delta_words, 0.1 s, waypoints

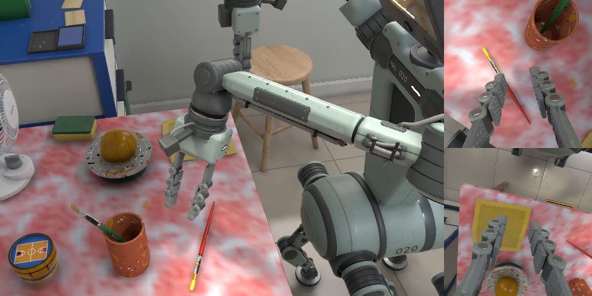R 39 548 849, 1 100 1, 20 1 -98, 32. L -72 616 536, -26 94 -21, -86 -13 49, 35. Camera 751, 0 67 74, 100 1 0

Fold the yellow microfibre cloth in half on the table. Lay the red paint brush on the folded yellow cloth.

R left 70 down 80 near 30 tipaway 0 L right 20 down 30 away 10 tipaway 13 ccw 15 tipright 12
